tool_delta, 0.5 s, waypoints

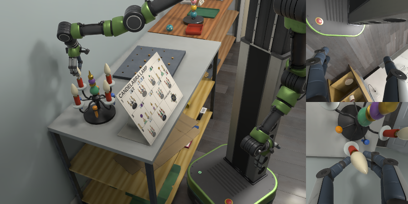R -465 791 1287, -4 96 -27, -16 -28 -95, 26, tips 0 -21 145, 12 22 146, -12 21 146. L 499 1145 942, 33 92 21, 78 -39 49, 126, tips 0 75 145, 12 -74 147, -12 -74 147. Base. Camera 1810, -5 62 78, 100 7 0

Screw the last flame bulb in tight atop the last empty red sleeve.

R502501504499461641485t500513496i500487496m500487496 L500500500500500500500 B500500500
